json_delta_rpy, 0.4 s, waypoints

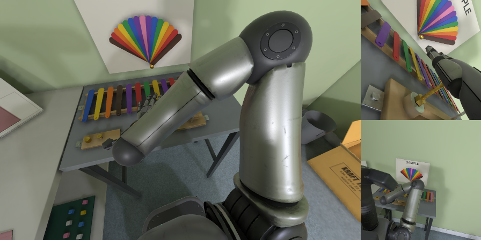R 428 -28 22, 42 -20 -88, 80 -38 47, 25, tips 47 87 62, 23 121 81, 4 128 86, -15 122 82. Base. Camera 121 -26 390, 58 -21 -79, -34 -94 0

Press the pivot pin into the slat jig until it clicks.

{"arm": {"position": {"x": 0.3, "y": -0.5, "z": -4.0}, "rotation": {"roll": -0.2, "pitch": -0.2, "yaw": -0.2}, "thumb": {"thumb_x": 0.2, "thumb_y": 0.2, "thumb_z": 0.2}, "index": {"index_x": 0.1, "index_y": 0.0, "index_z": 0.0}, "middle": {"middle_x": -0.6, "middle_y": -0.6, "middle_z": 0.5}, "ring": {"ring_x": -0.6, "ring_y": -0.3, "ring_z": 0.7}}}
